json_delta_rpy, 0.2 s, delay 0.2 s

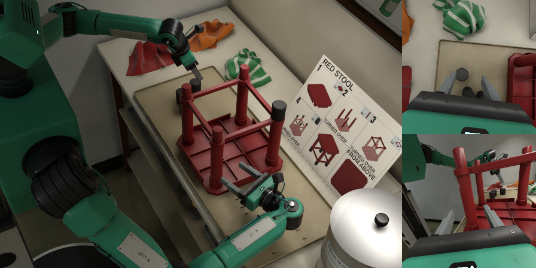R 557 -169 123, -32 95 0, 95 32 0, 71. L 672 302 120, 41 -5 -91, -10 -100 1, 61. Base. Camera -1 -1039 1378, 32 61 -73, 89 -46 0

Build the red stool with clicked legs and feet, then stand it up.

{"left": {"position": {"x": 0.2, "y": 1.8, "z": -1.6}, "rotation": {"roll": 0.1, "pitch": -0.1, "yaw": 0.4}}}
